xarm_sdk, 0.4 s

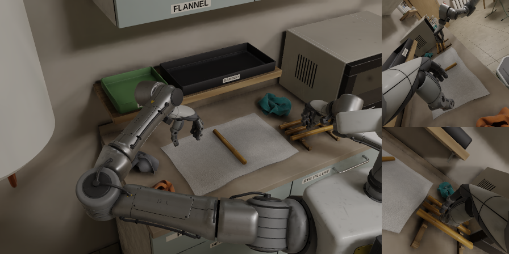R 669 -194 75, 23 4 -97, 95 19 24, 0, tips 17 43 135, 25 59 135, 6 59 135, -11 60 132. L 562 312 183, 0 0 -100, -32 95 0, 60, tips 12 -13 134, 25 -89 135, 6 -89 135, -11 -89 131. Base. Camera -419 521 996, 78 -18 -61, -23 -97 -1
right.set_servo_cartesian([669.3, -194.4, 75.3, 166.2, 0.2, 101.5])
right.set_gripper_position(1)
right.move_thumb(17.2, 42.7, 134.5)
right.move_index(25.1, 59.1, 135.5)
right.move_middle(6.3, 59.1, 135.0)
right.move_ring(-11.1, 59.8, 131.6)
left.set_servo_cartesian([561.9, 312.1, 183.2, -179.9, -0.1, -161.2])
left.set_gripper_position(489)
left.move_thumb(12.5, -13.1, 133.9)
left.move_index(24.8, -89.0, 135.5)
left.move_middle(6.3, -88.9, 135.4)
left.move_ring(-11.0, -89.4, 131.1)
base.move(0.0, 0.0, 0.0)

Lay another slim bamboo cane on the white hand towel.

right.set_servo_cartesian([670.2, -203.3, 69.6, 166.3, 0.2, 101.0])
right.set_gripper_position(61)
right.move_thumb(16.5, 39.1, 134.5)
right.move_index(25.1, 61.4, 135.5)
right.move_middle(6.8, 61.3, 135.2)
right.move_ring(-11.1, 61.7, 131.7)
left.set_servo_cartesian([561.8, 312.3, 183.1, -179.8, -0.1, -161.2])
left.set_gripper_position(490)
left.move_thumb(12.3, -13.4, 133.8)
left.move_index(24.8, -89.1, 135.5)
left.move_middle(6.3, -88.7, 135.3)
left.move_ring(-11.1, -89.2, 131.1)
